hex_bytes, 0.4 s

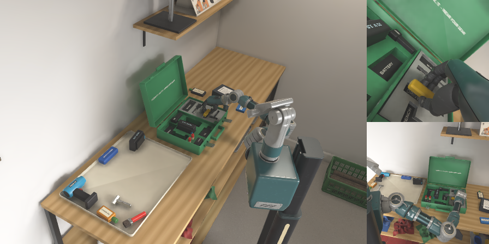R 235 1201 1619, -21 96 16, -89 -26 38, 16, tips 16 33 124, 24 65 125, 7 63 125, -10 43 56, -22 41 51. Base. Camera 1284, 4 62 78, 100 -7 0

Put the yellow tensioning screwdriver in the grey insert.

8047EB8478157F47FCDA47E36F285681087882080688182F800800800800800800800800800
